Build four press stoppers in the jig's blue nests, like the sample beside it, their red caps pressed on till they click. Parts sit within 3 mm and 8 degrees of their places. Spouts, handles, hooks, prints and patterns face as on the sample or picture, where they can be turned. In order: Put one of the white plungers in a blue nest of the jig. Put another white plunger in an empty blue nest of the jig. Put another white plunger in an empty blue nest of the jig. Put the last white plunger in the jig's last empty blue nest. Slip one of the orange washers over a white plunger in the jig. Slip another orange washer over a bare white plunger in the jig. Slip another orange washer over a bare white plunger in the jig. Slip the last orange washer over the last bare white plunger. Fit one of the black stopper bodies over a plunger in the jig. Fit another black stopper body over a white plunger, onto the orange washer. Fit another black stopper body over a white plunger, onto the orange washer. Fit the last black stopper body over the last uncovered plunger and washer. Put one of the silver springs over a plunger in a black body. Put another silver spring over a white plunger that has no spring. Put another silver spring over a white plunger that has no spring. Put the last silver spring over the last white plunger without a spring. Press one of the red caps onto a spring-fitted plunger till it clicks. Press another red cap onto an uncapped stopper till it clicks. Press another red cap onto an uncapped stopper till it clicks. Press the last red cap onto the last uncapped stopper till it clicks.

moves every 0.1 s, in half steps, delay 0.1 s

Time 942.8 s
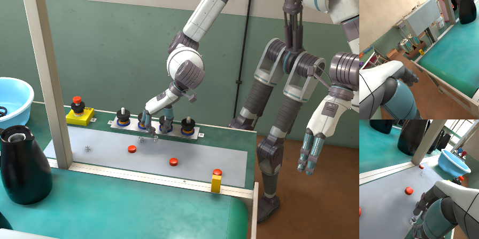C536 R485730552501600500401501490021t522537654i534579655m509579655e509701667 L598679464500600500551500586119t521514652i530370654m506370654e689690538

R491508492
R482514486
R486520489
R496522497
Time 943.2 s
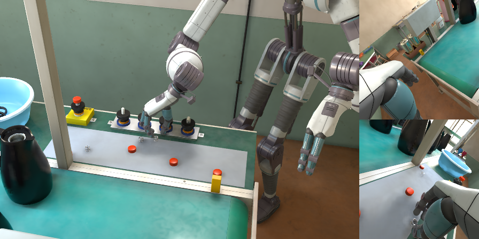C536 R483732550501600500401501490021t522537654i534579655m509579655e509701666 L598679464500600500551500586119t521514652i530370654m506370654e689690538

R502524500
R500520500t500503500i500497500m500497500
R500514500t500506500i500494500m500494500
R500510500i500494500m500494500
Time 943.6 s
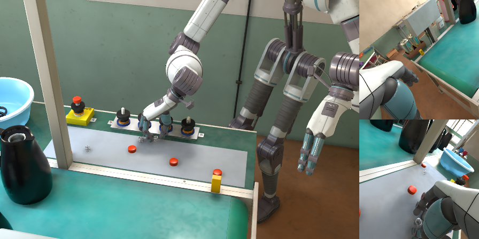C536 R483736550501600500401501490019t522538654i534578655m509577655e511702666 L598679464500600500551500586119t521514652i530370654m506370654e689690538

Rt500506499i500493499m500493499
R500504500t500501499i500493499m500499499
Ri500494500
Ri500495500
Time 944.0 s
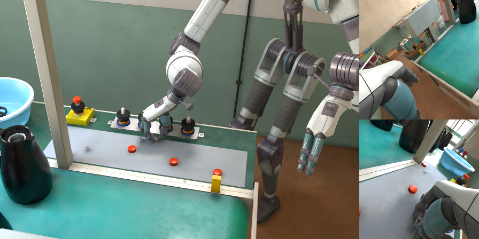C536 R483737550501600500401501490009t522542653i534570655m509573655e511702666 L598679464500600500551500586119t521514652i530370654m506370654e689690538

Rt500504499i499500499m500497499
R502500500t501508499i499500499m500495499
R504480503t501509498
R504452509i499498499e485490501
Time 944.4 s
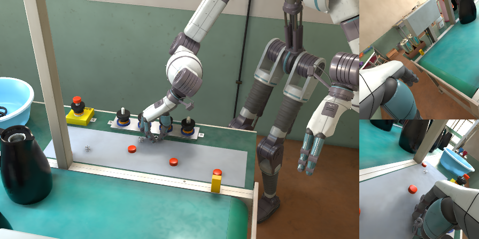C536 R483737550501600500401501490008t522542653i534570654m509572655e511702666 L598679464500600500551500586119t521514652i530370654m506370654e689690538

R509428518500498500500i499497499m500496498e479486504
R513416525500496500500t499506498e478486508
R520414533500496500500e482490511
R525416540500496500500e483490513
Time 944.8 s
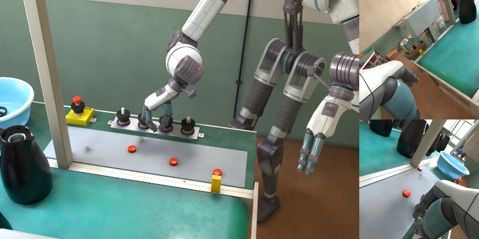C536 R485721554500600499401500488008t522543653i533570654m509572655e506699668 L598679464500600500551500586119t521514652i530370654m506370654e689690538

R531434549502494498500e487494524
R534456554502494498500e493498533
R525498540502496498500
R514530521
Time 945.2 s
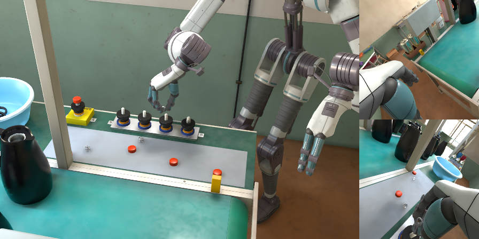C536 R492709564500600499401500484008t522543653i533570654m509572655e505699675 L598679464500600500551500586119t521514652i530370654m506370654e689690538

R505532507
hold
hold
hold
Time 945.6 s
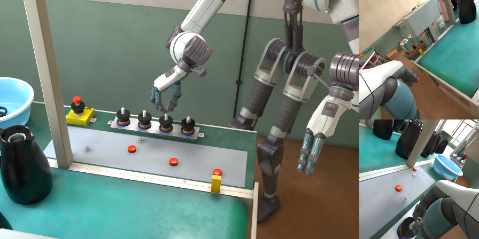C536 R493714565501600500401501484008t522543653i533570654m509572655e506700677 L598679464500600500551500586119t521514652i530370654m506370654e689690538

R500506498
R498510498
R498516498
R500518498
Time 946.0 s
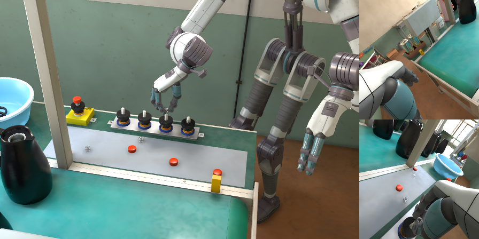C536 R492715565501600500401501484008t522543653i533570654m509572655e507700677 L598679464500600500551500586119t521514652i530370654m506370654e689690538

R502522500
R502522500
R500522500
R500520500t499505499i500498499m500497499
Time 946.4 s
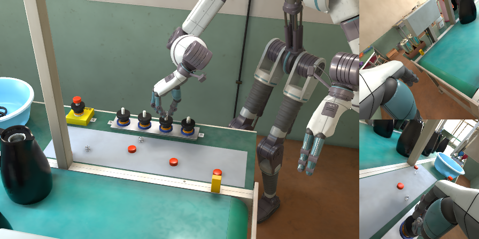C536 R493720565501600500401501484008t522543653i533570654m509572655e508701678 L598679464500600500551500586119t521514652i530370654m506370654e689690538

R500516500t500502500i500499500m500499500
Rt500499500i500501500m500501500
R500502500
Rt500499500i500501500m500501500
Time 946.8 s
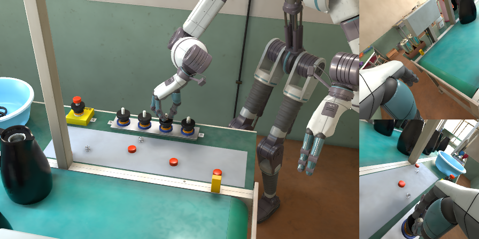C536 R493722565501600500401501484010t522541653i533570655m509573655e509702679 L598679464500600500551500586119t521514652i530370654m506370654e689690538

Rt500499500i500502500m500501500
Rt500497500i500504500m500503500
Rt500495500i500509500m500506500
Rt500497500i500508500m500506499
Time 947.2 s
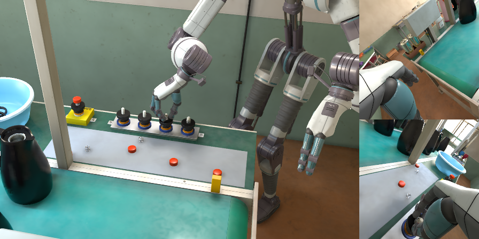C536 R493722565501600500401501484015t522539653i533573654m509575655e509702679 L598679464500600500551500586119t521514652i530370654m506370654e689690538

Ri500505500m500503500
R500496500i500501500
R496474497i500499500m500499500e485492493
R489450494
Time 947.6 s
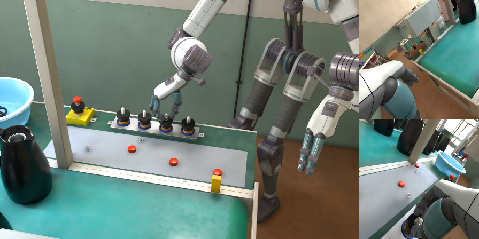C536 R493722565501600500401501484022t522537653i533580654m509580655e508701678 L598679464500600500551500586119t521514652i530370654m506370654e689690538

R465440479500498500500
R444450462
R430484453e471476460
R428524451e479482471
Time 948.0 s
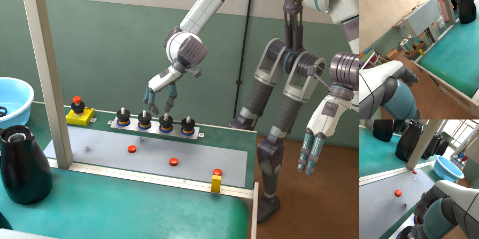C536 R484711559501600500401501483022t522537653i533579654m509579654e502696670 L598679464500600500551500586119t521514652i530370654m506370654e689690538

R437560459e493494484
R451578468e503504495
R469578480498498502500
R485564491
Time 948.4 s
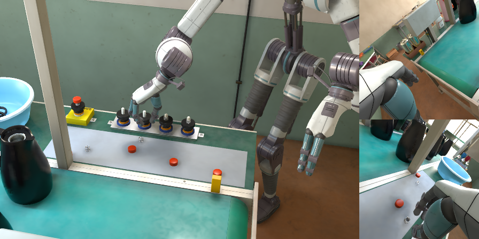C536 R472723551501600501401502483022t522537653i533579654m509579654e502696668 L598679464500600500551500586119t521514652i530370654m506370654e689690538

R496538497
R500516500
hold
hold
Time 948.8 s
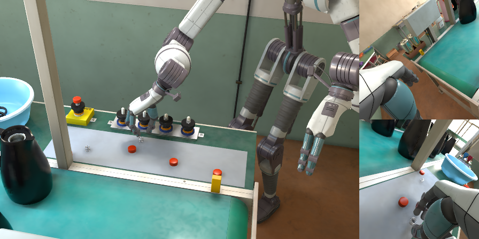C536 R471730550501600500402501482022t522537653i533579654m509579654e503697669 L598679464500600500551500586119t521514652i530370654m506370654e689690538

hold
hold
R493506493
R486512487
R490518490
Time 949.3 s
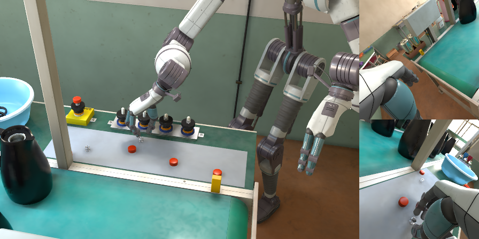C536 R470731550501600500402501482022t522537653i533579654m509579654e503697668 L598679464500600500551500586119t521514652i530370654m506370654e689690538

R497524495
R500524500
R500520500t499502500i500499500m500498500
R500514500t499505500i500496500m500495500
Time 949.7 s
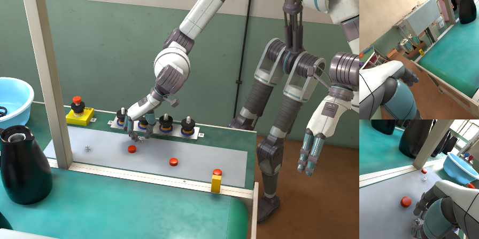C536 R469735549501600500402501482021t522537653i533579654m509579654e504698668 L598679464500600500551500586119t521514652i530370654m506370654e689690538

R500510500i500495500
R500504500t500505500i500495500m500495500
R500504500t500505500i500495500m500495500
Rt500506500i500495500m500498500
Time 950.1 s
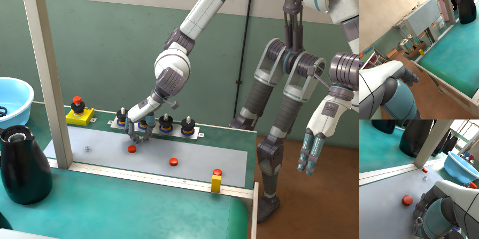C536 R469737549501600500402501482012t521541654i533574655m509574655e505698668 L598679464500600500551500586119t521514652i530370654m506370654e689690538

Rt500501500i500495500m500500499
Rt500503499i500499500m500498499
R500500502t501507498i500499499m500496499
R500482508t501511497i499498498m499494498e489492506
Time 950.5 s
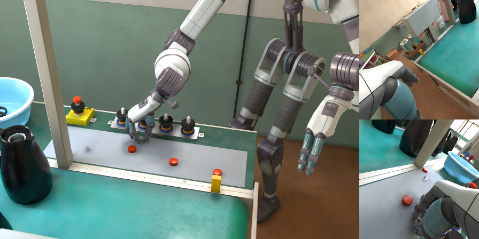C536 R469737548501600500402501482010t521541654i534571655m509573655e505698668 L598679464500600500551500586119t521514652i530370654m506370654e689690538

R501456516
R501430527i499496499
R504422540500498500500t500508498m500495498
R505418546e476484530
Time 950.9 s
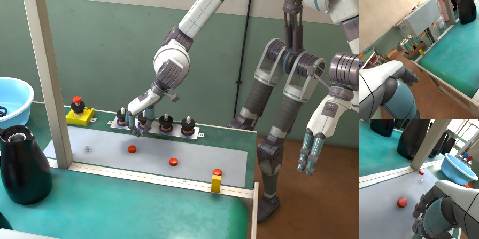C536 R469727553500600499402500482008t521544653i534571654m508572655e501696672 L598679464500600500551500586119t521514652i530370654m506370654e689690538

R506420552502498498500e473482533
R504430560502498498500
R508450565
R507492548502498500500
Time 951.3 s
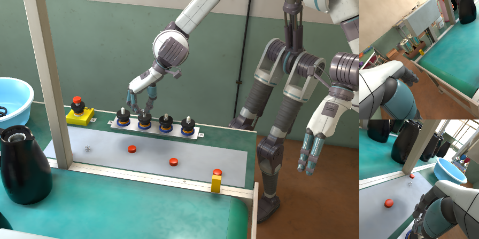C536 R471711564500600499402500481008t521544654i534571655m509572655e497693681 L598679464500600500551500586119t521514652i530370654m506370654e689690538

R503526527502498500500
R500530510
hold
hold
